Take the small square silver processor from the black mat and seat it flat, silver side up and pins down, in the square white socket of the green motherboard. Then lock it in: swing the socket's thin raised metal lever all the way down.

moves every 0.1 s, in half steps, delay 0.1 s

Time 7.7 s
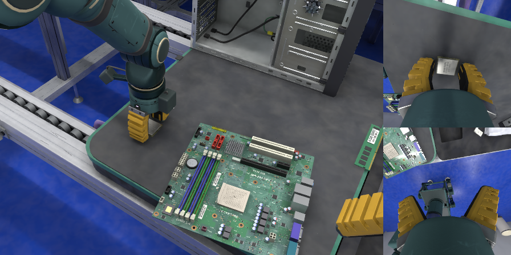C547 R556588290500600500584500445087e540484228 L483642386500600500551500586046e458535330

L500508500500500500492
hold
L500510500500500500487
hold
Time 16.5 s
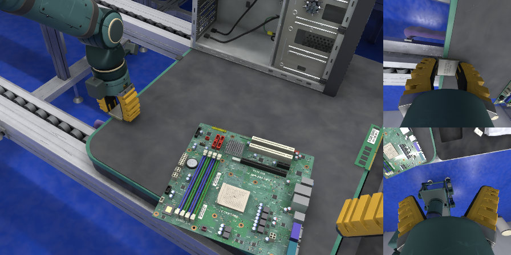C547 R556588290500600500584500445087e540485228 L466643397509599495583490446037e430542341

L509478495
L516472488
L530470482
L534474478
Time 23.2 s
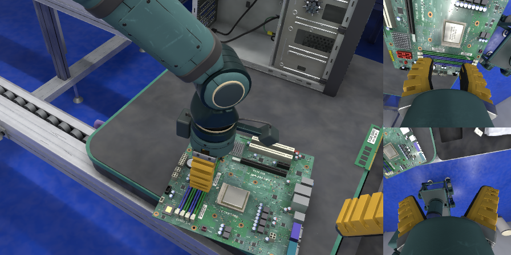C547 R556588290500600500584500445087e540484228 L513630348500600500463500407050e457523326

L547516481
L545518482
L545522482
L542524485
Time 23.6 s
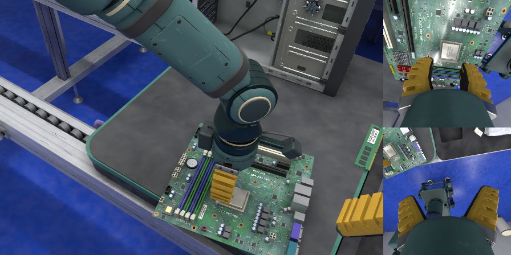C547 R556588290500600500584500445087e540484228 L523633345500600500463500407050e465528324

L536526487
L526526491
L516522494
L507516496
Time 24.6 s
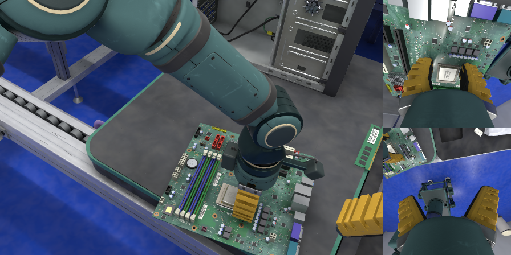C547 R556588290500600500584500445087e540484228 L530640342500600500463500407050e470535322

L500460500500500500537
L496430498
L490412495
L485412492
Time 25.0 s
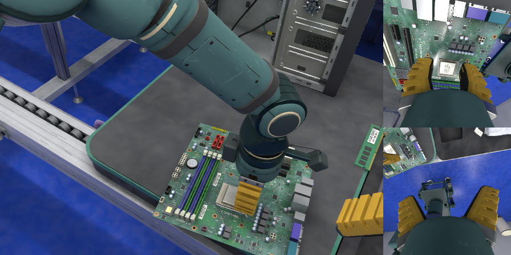C547 R556588290500600500584500445087e540484228 L529630341500600500463500407057e467525321

L484430488
L489462491
Le488494505
hold
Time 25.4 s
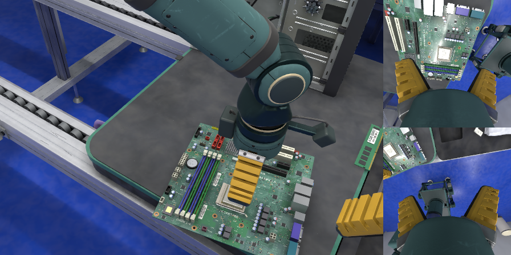C547 R556588290500600500584500445087e540484228 L527617339500600500463500407087e462518320

hold
hold
hold
hold
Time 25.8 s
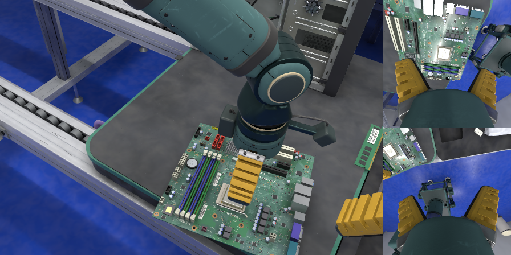C547 R556588290500600500584500445087e540484228 L527618340500600500463500407087e462518320

hold
hold
hold
hold
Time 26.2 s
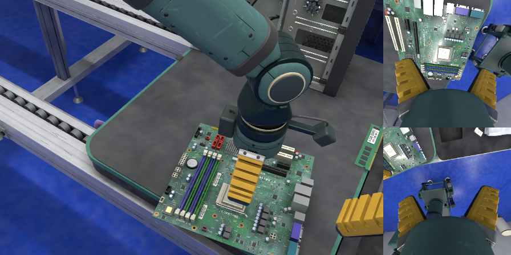C547 R556588290500600500584500445087e540484228 L527618340500600500463500407087e462518320

hold
hold
hold
hold
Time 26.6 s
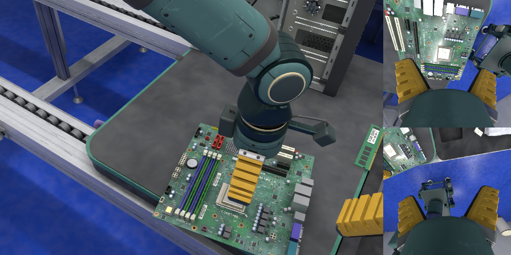C547 R556588290500600500584500445087e540484228 L527618340500600500463500407087e462518320

done
